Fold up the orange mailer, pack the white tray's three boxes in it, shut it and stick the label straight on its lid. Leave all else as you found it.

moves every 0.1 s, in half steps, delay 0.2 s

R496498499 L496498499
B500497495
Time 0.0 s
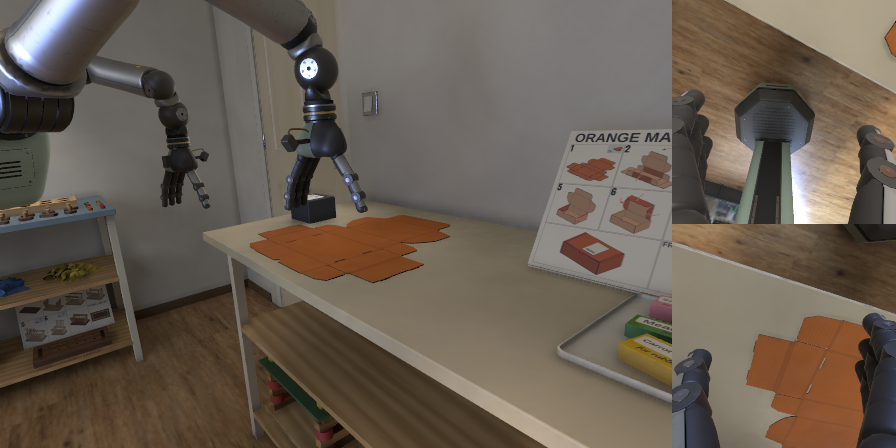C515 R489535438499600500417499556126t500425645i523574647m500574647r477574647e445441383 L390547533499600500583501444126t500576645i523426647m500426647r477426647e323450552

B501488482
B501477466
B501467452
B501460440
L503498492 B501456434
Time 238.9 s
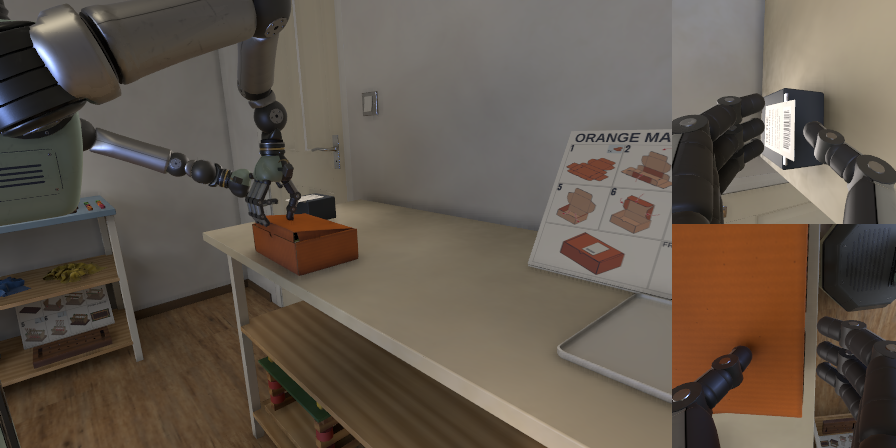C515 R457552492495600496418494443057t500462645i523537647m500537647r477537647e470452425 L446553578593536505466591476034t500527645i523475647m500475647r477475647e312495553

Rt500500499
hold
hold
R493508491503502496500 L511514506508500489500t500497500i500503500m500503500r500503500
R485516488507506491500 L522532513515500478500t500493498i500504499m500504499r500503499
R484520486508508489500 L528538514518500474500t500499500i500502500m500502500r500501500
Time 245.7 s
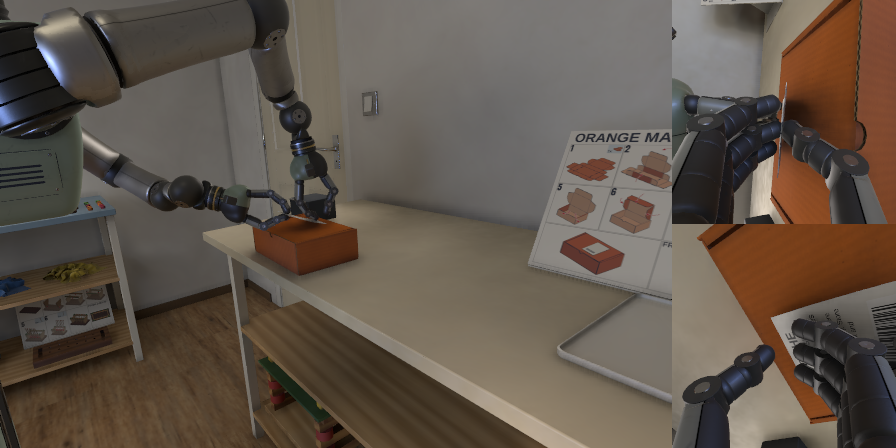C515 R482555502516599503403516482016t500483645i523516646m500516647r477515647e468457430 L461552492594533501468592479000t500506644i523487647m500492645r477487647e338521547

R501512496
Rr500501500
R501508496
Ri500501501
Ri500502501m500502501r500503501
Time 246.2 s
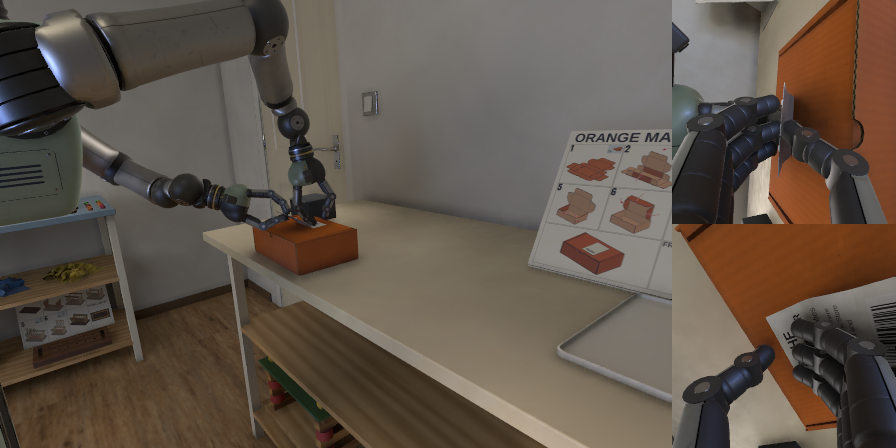C515 R482556502515599503403516483014t500483645i523515646m500514646r477514646e468458431 L461552492594534500467592479000t500506644i523487647m500492645r477487647e338521547

Rm500503501r500504501 Lt500500499m500503500
R501508496m500503502r500504502 Lm500501500
Ri500503502r500505502 L499496496t500501500m500499500
R501510496m500504502 L501494496i500499500r500499500
Ri500504502 L501494496i500498500r500498500
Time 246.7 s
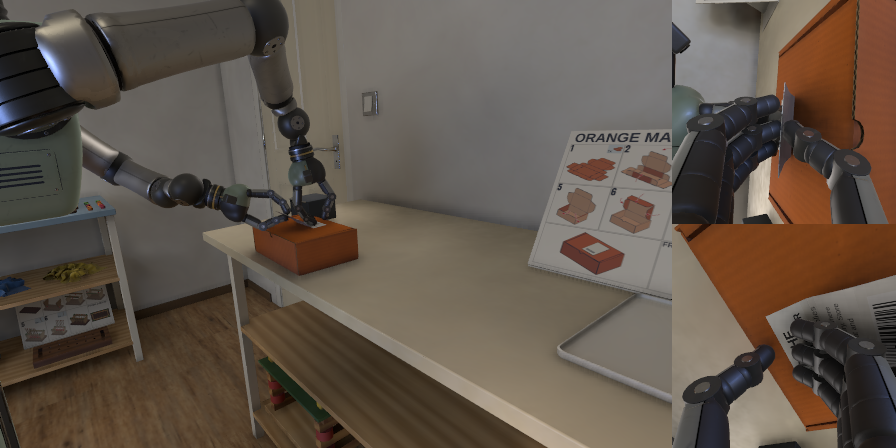C515 R482556502515599503403516483014t500483645i523515646m500514646r477514646e468458431 L461552492594534500467592479000t500507644i523487647m500492646r477487647e338521547

Rr500505502 L501494496t500501500m500498500
Rr500506502 L499494496t500503500i500496500m500497500r500496500
Rm500505502 L497496496t500509500i500493500m500492501r500494500
Ri500505502 L495498493t500513499m500491501r500494500
Rr500507502 L495498493t500513499i500496500m500493501r500497500
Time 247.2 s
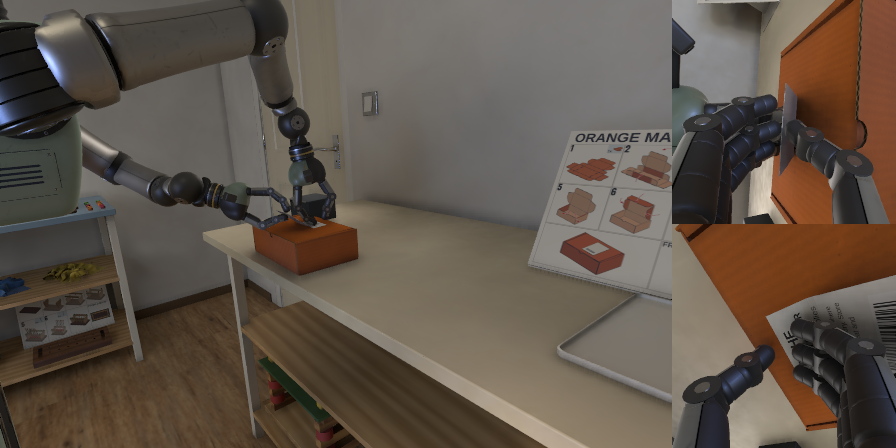C515 R482556502515599503403516483015t500483645i523515646m500515646r477514646e468458431 L461551492594534500467592480004t500511645i523484647m500489645r477485647e338520547

L495498493t500510499i500499500m500497501
Rm500505502r500507503 L495498493i500502500r500501500
Ri500505502 L493500493
L491500491t500498499
Rm500505502 L491498491t500496499
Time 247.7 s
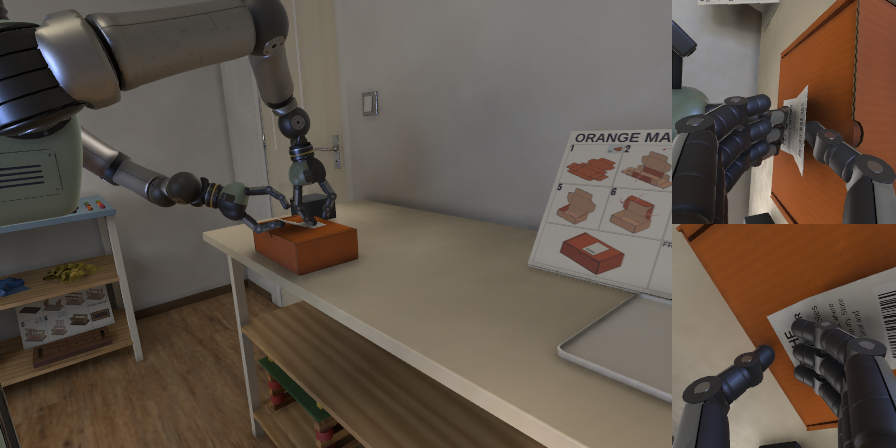C515 R482556502515599503403516483015t500483645i523516646m500516646r477515646e468458431 L460551491594533501467592480027t500526645i523480647m500482647r477481647e338521547

L491498491t500494499
Rm500505502 L489498490t500493499
L489498490t500493499
Rm500504502 L491498491t500493498
L491500491
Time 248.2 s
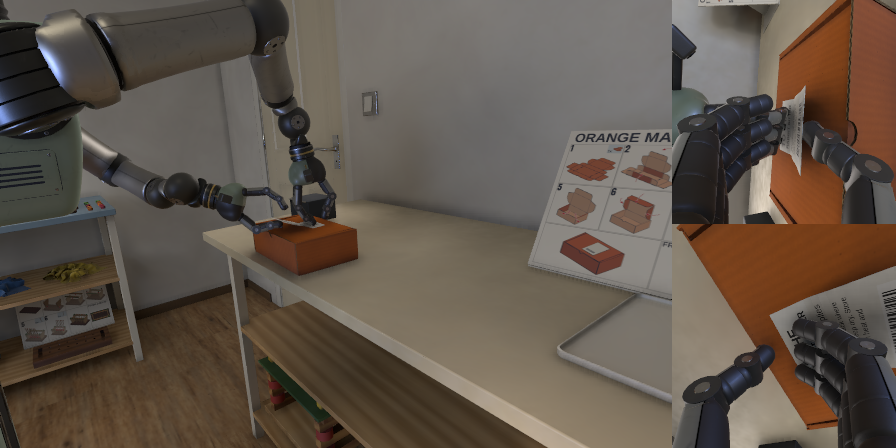C515 R482556502515599503403516483017t500483645i523517647m500517647r477516647e468458431 L458551490594533500467592480023t500523645i523482647m500482647r477481647e337521547

L487500490t500495499
L483500492500506502500t500496499e489486507
L474500497500512500500t500496499e474468517
Ri500503501 L454500524500522500500
Rm500503501r500504501 L436500552500530500500
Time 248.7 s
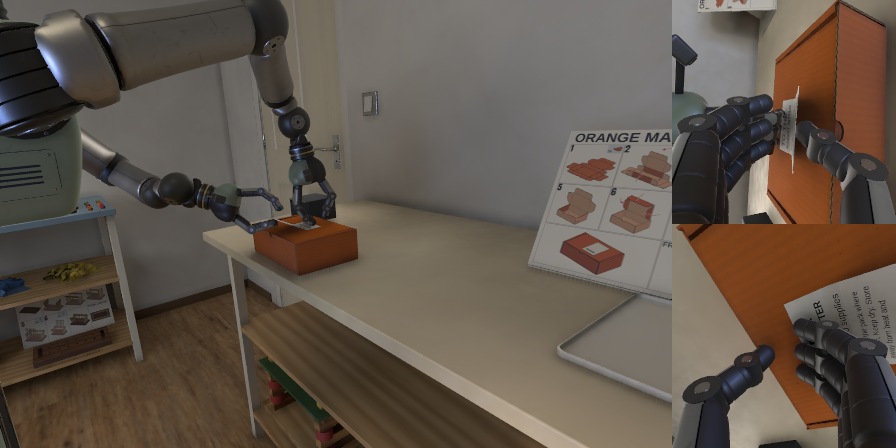C515 R482556502515599503403515483017t500483645i523517647m500517647r477517647e468458431 L455551488594534497466592481019t500519644i523482647m500482647r477481647e335521547

Ri500503501 L430502569500532500500t500501501
R501510494 L431504575500534502500t500503501
R501502494m500503501 L435504578502536502500
R503496496r500504501 L437504578500534500500
R514494504i500502501m500502501r500503501 L435502578500534500500
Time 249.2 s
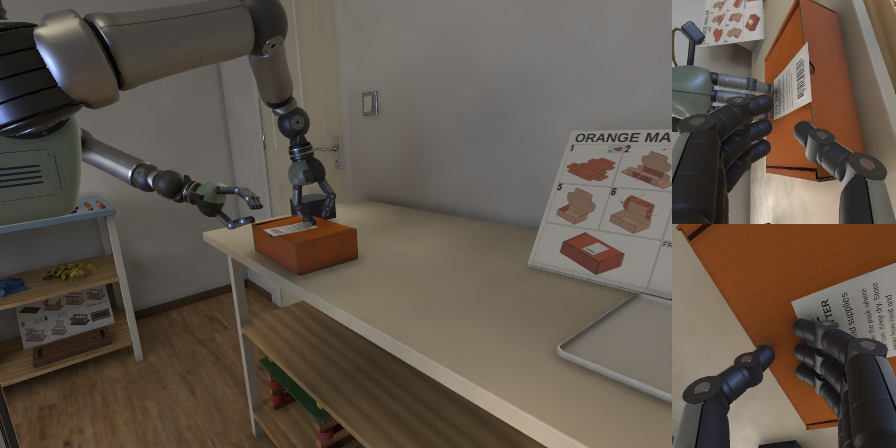C515 R482556502515599503403516483017t500483645i523517647m500517647r477517647e468458431 L438552504590534472462592490019t500518644i523482647m500482647r477481647e310501551

R523494511m500499500r500501501 L438500572502532500500
R517502506i500498499m500498499r500498499 L462500545500520500500
R506510499m500497499r500496499
R503510496i500497499m500498499
R504510497r500497500
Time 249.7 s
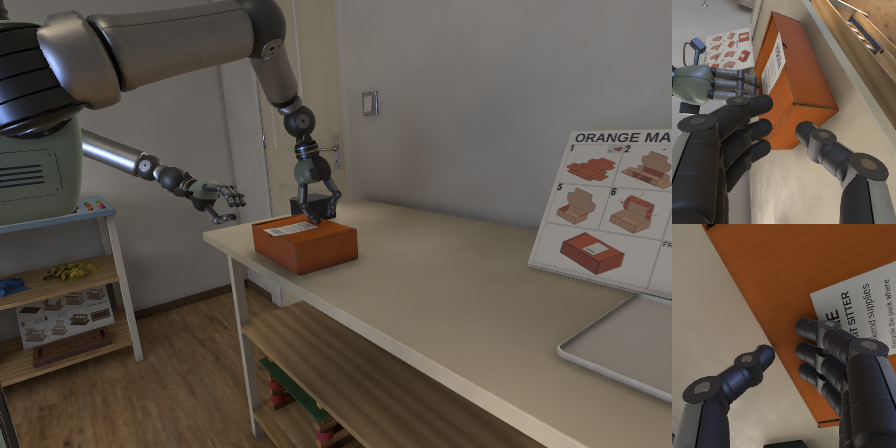C515 R485556504515599503403516482017t500483645i523518647m500517647r477519647e466459432 L424552520580533450461592499020t500519645i523482647m500482647r477481647e298491548

hold
L500500500
Rr500498500
hold
hold
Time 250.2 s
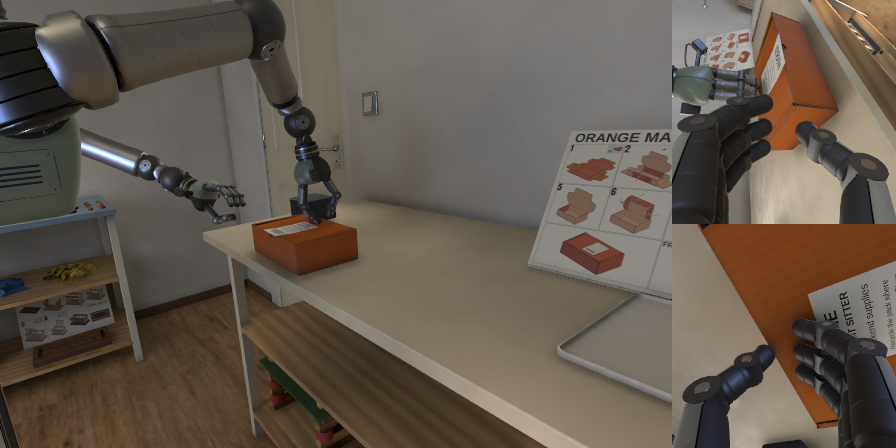C515 R485556504515599503403515482016t500483645i523516646m500516646r477516646e467459432 L424552520580533450461592500020t500519645i523482647m500482647r477481647e298491548

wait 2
L503500496
Rr500500501
L502498498
Rr500501501
Ri500500501
R503504496 Lt500504501i500497500m500496500r500497500
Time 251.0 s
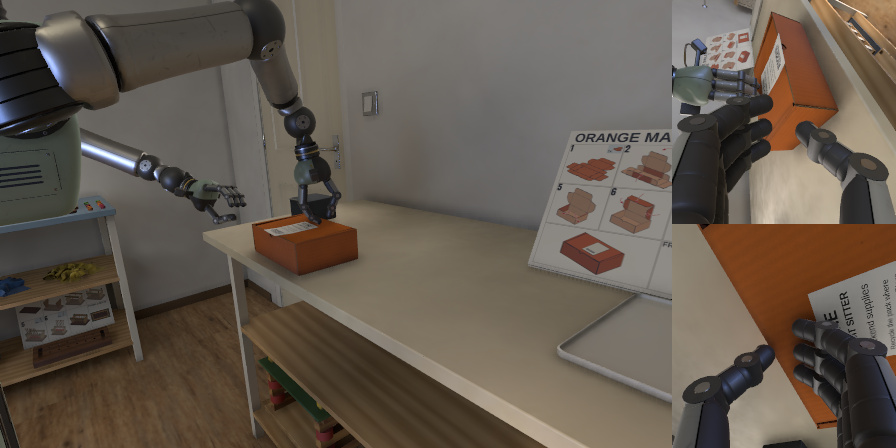C515 R485556504515599503403515482016t500483645i523516646m500516646r477515646e466459433 L424552520580533450461592499020t500519645i523482647m500482647r477481647e298491549

R503494496m500500501 Lt500507501i500493500m500493500r500493500
R486492482m500500501r500501501 Lt500510501i500490500m500490500r500490500
R453494459r500501500 Lt500512500i500488500m500489500r500489500
R446500454 Lt500513500i500488500m500488500r500488500
R469508474i500500499m500500499 Lt500513500i500488500m500488500r500488500
R493512491 Lt500513500i500488500m500488500r500488500
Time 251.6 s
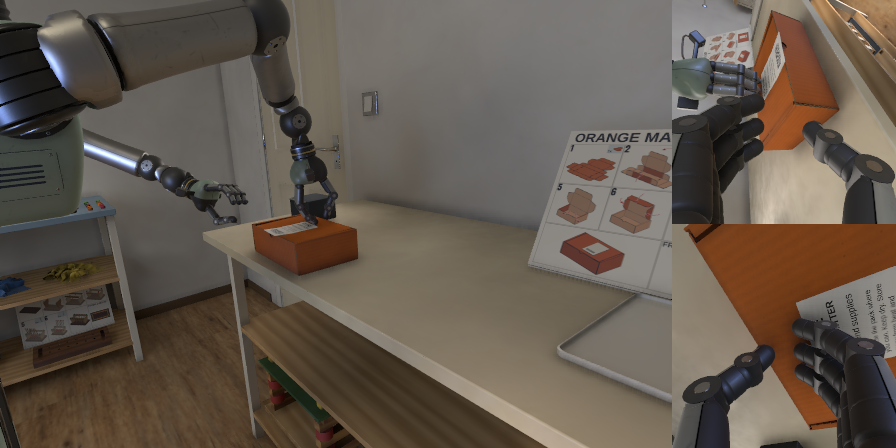C515 R481556500516599503403516482016t500483645i523516647m500516647r477516647e469457429 L425553520580533450461592499037t500528645i523473647m500473647r477473647e298491548

R500510498 Lt500513500i500488500m500488500r500488500
R502504498 Lt500513500i500488500m500488500r500488500
R502494498r500501501 Lt500513499i500488499m500488499r500488499
R489490494e494490503 Lt500513499i500488499m500488499r500488499
R461494489e496490499 Lt500513500i500488500m500488500r500488500
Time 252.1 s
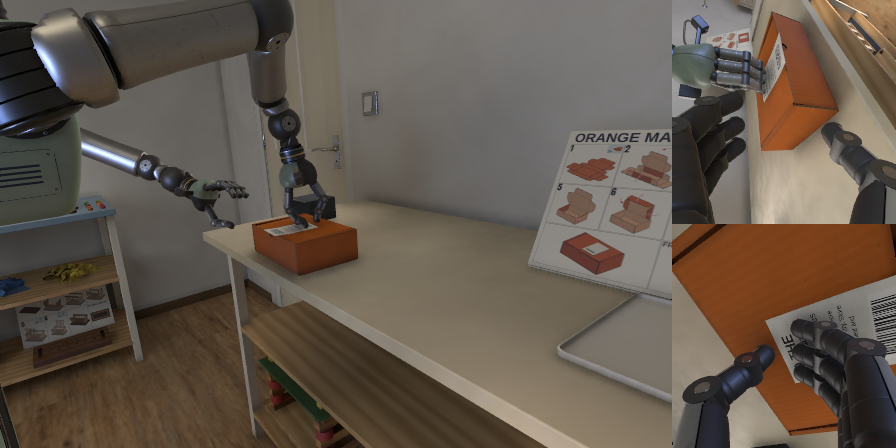C515 R477556497516599503403516482015t500483645i523515646m500515646r477515646e470457427 L424552520580533450461592499072t500545646i523455647m500456647r477456647e298491548

R457502486e498496502 Lt500514500i500488500m500487500r500488500
R479508491 Li500488500m500488500r500488500
R495510495 Lt500513500i500489500m500489500r500488500
R500508498 Lt500513500i500488500m500492501r500489500
R502502498 Lt500510500i500493500m500492500r500492500
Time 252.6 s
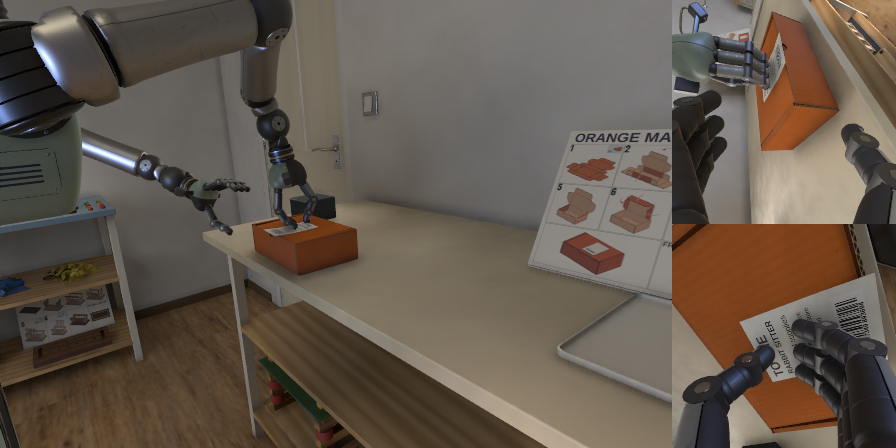C515 R470556495516599503403516482016t500483645i523516646m500516646r477515646e470455427 L424552520580533450461592500111t500564645i523436647m500436647r477436647e298491548

R502494498500500500500i500501501m500501501 Li500496500
R494490487
R474494468
R468502465
R483508479
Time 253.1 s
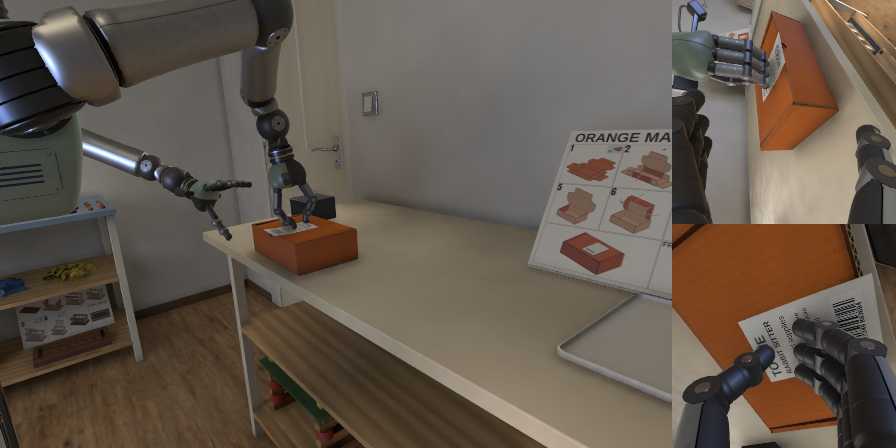C515 R470556495515599503403516482016t500483645i523516647m500516647r477516647e470455426 L425553520580533450461592499126t500575645i523426647m500426647r477426647e298491549

R497510494
R500508498
R503490494
R508458489
R520434470
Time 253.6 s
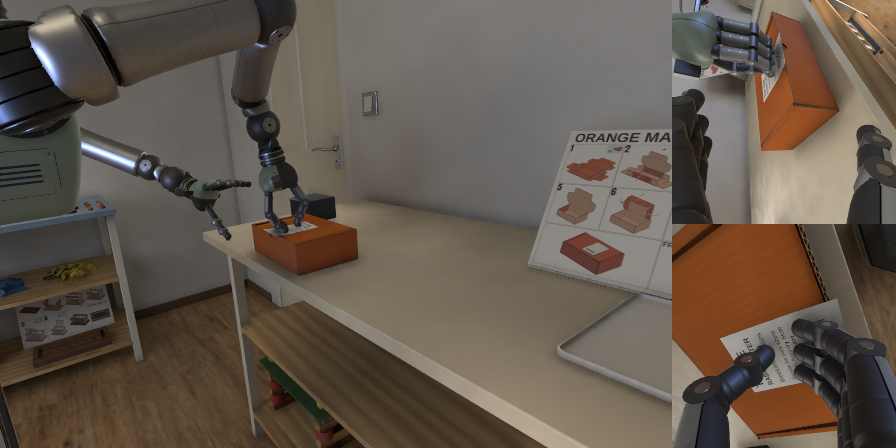C515 R465557490516599503403516482016t500483645i523515646m500516646r477515646e472455424 L424552520580533450461592500126t500576645i523426647m500426647r477426647e298491549

R534434444e518456438
R542446427e524462425
R547458422e525472421
R551468420
R551474418
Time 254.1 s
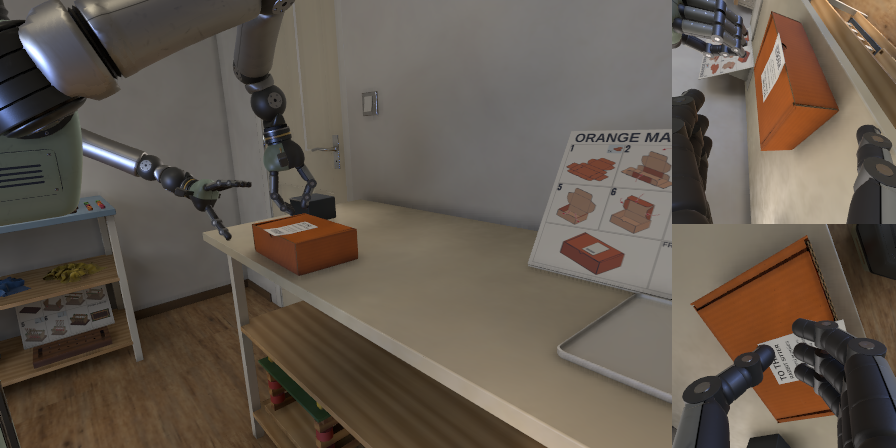C515 R472543480516599503403516482016t500483645i523516647m500516647r477516647e476446411 L424552520580533450461592499126t500576645i523426647m500426647r477426647e298491548

R551478418
R552480414
R539484435
R518492468
hold
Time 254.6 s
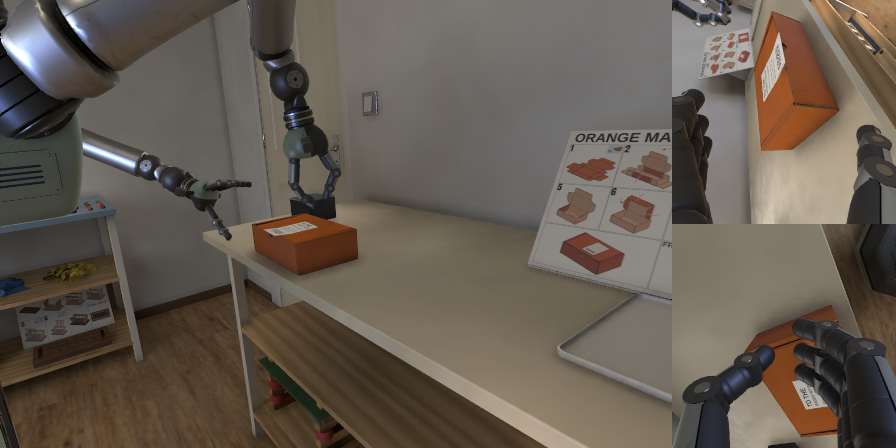C515 R486536458515599503403516482016t500483645i523516647m500516647r477516647e482443386 L425552520580533450461592499126t500576645i523426647m500426647r477426647e298491548

hold
hold
hold
hold
L499498496
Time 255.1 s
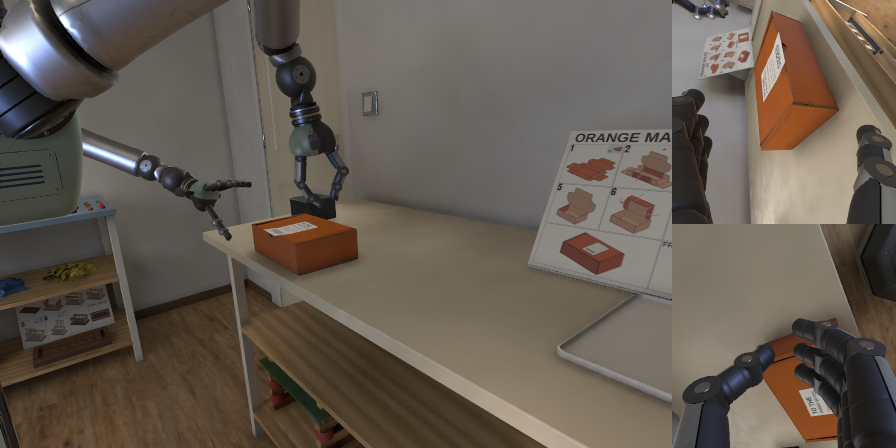C515 R489535455515599503403516482016t500483645i523516647m500516647r477516647e482443383 L425553520580533450461592499126t500576645i523426647m500426647r477426647e298491548

L499498496
hold
hold
R500492482t500496500i500503500m500503500r500504500e495490489
R502486468t500493500i500507500m500507500r500507500e491478475
R503482462t500490500i500510500m500510500r500510500e488474470
